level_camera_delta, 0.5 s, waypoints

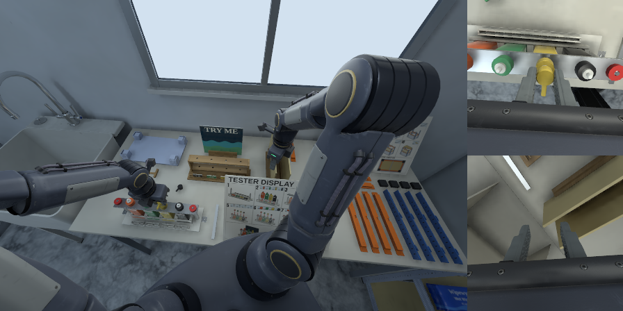R 168 586 418, 0 100 0, 58 0 82, 42. L -276 635 275, 1 100 9, 99 0 -11, 23. Base. Head -25 52. Camera 798, 0 79 61, 100 0 0

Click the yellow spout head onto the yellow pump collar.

R500500500 L500508500499500500492 B500500500 E501500
